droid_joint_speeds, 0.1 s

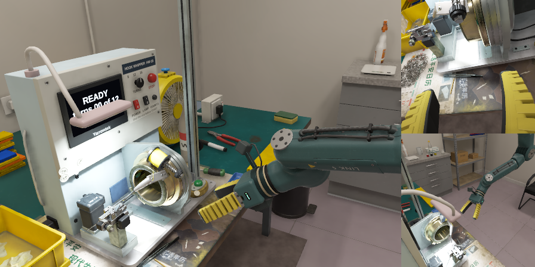R joints 13 -32 -1 105 51 -29 -55, 292 -20 900, 81 19 -56, 16 -98 -10, 76. Torso joints 523. Camera -13 483 1336, 49 -77 -40, -85 -53 -4

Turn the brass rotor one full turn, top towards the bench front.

[-0.03, -0.07, 0.02, 0.05, -0.14, 0.01, 0.17, 0.00, 0.001]
